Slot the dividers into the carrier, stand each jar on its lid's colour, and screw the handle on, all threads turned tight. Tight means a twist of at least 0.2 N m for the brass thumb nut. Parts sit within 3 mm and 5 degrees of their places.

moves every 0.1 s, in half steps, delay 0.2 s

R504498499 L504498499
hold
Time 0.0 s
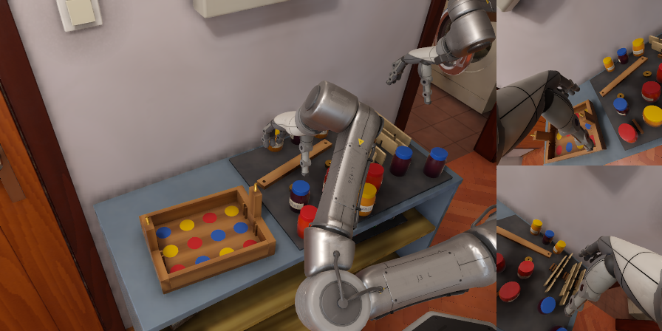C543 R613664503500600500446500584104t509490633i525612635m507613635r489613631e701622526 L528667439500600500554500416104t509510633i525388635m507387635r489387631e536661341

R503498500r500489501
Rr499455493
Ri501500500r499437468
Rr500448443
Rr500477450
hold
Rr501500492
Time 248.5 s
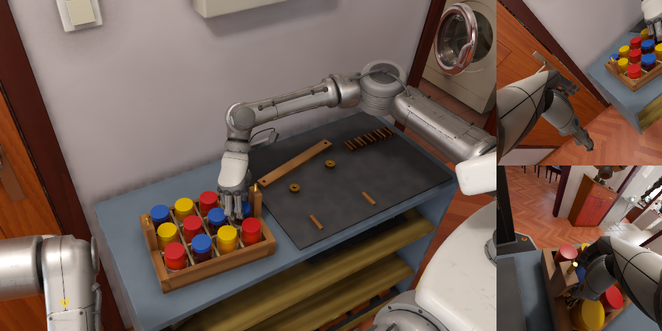C543 R499713439513599495466500406041t514522634i525578635m507579635r489544569e582640468 L421671355500600500534500406104t509510633i525388635m507387635r489387631e465667267

R503494499t501516497i499492499r500500497
R503492499t501516497r500501497
R502492501t501517497r500501497
Rt501517497r500501497
R501496503t501517497
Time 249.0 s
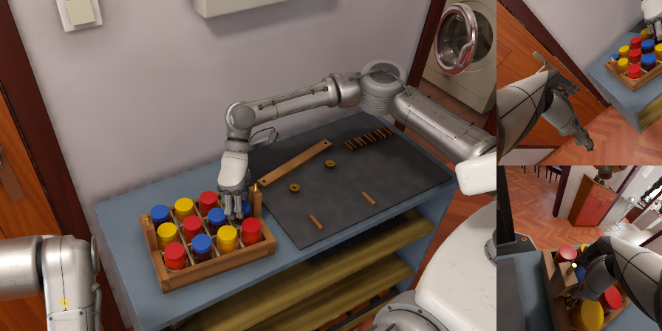C543 R499712439513599495466500406041t514522634i525578636m507579636r489544564e582640467 L421671355500600500534500406104t509510633i525388635m507387635r489387631e465667267

R501500503t501516497r500501498
R502504501t501516497
R504504499t501516497r500502499
R504502499t501517497
Rt501517497
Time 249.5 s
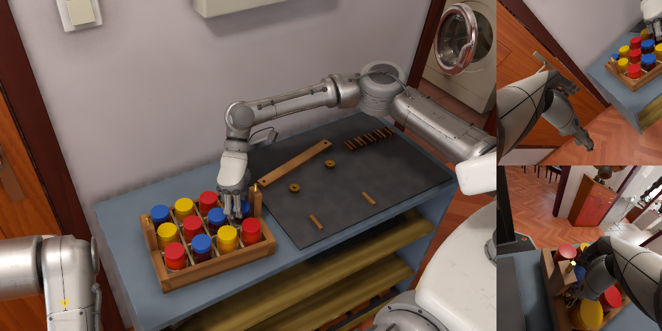C543 R498712439513599495466500406040t514522634i525578636m507579636r489546561e581640467 L421671355500600500534500406104t509510633i525388635m507387635r489387631e465667267

Rt501516497
Rt501516497
Rt501517497
Rt499491500i500506500m500505500
Rt498487500
Rt498487499i499506500
Ri499506500m500505500
Rt500501500i500504500m500504500
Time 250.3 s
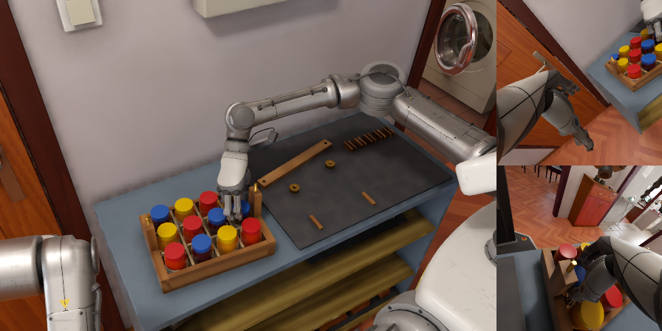C543 R499713439513599495466500406050t513516634i525582636m507582636r489547560e581641467 L421671355500600500534500406104t509510633i525388635m507387635r489387631e465667267

Rt501505501i500502500
hold
hold
Rt500502500
hold
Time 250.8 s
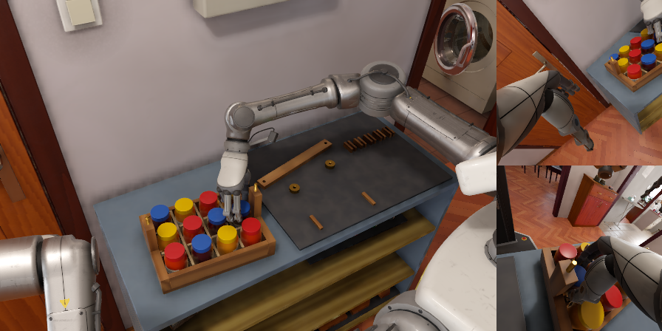C543 R499713439513599495466500406057t513514634i525587636m507587636r489547560e581641467 L421671355500600500534500406104t509510633i525388635m507387635r489387631e465667267

hold
R503500499e498516499
Re502546507
Re505572508
Re506584506 Le499500502
Re505604504
R504500501500500500500e500598494
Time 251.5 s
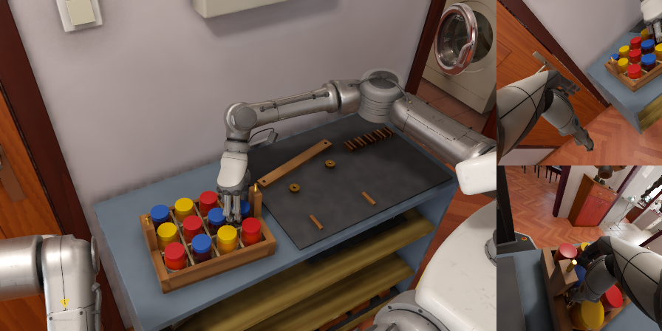C543 R498713439513599495466500406056t513515634i525587636m507587636r489547560e583646469 L421671356500600500534500406104t509510633i525388635m507387635r489387631e465667267

Re495588483
Re489582477
R504490499i501500500r500496511e487564476
R504466499e488520487
R504440501500502500500r500498509
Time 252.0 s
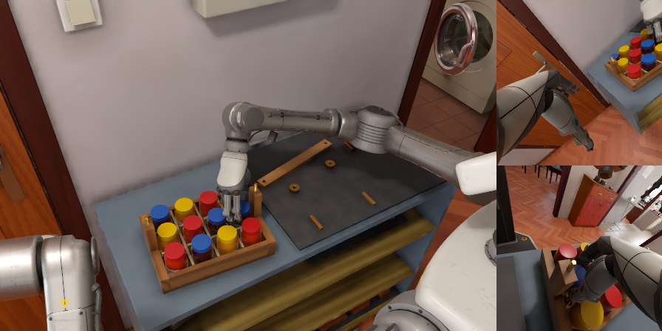C543 R499713439513599495466500406056t513515634i525587636m507587636r489547560e584671468 L421671355500600500534500406104t509510633i525388635m507387635r489387631e465667267

R504416506500506500500
R507414517502512501500
R509440535502524501500
R512470549499534502500
R514490554501538503500
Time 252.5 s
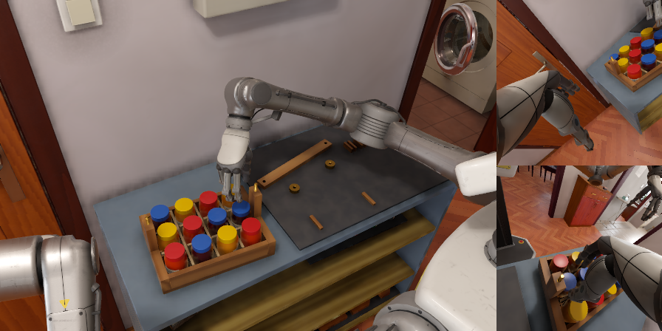C543 R499695442512599495460500409056t513515634i526587636m507587636r489543571e584667468 L421671355500600500534500406104t509510633i525388635m507387635r489387631e465667267

R514500554501538503500
R517508548501538503500
R519512547501536503500
R521514548501536503500
R521516548504538501500
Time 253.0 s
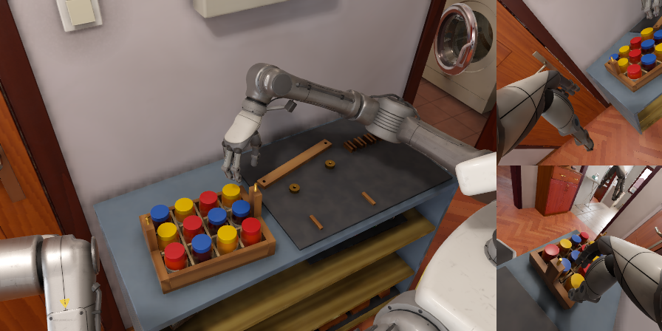C543 R502694456508599492431500428056t513515634i526587636m507587636r489543571e596668475 L421671355500600500534500406104t509510633i525388635m507387635r489387631e465667267

R522518546504538501500
R524520545501538503500e548510515
R525520543501536503500e548510513
R527520544504536501500e545514510
R527520542504536501500
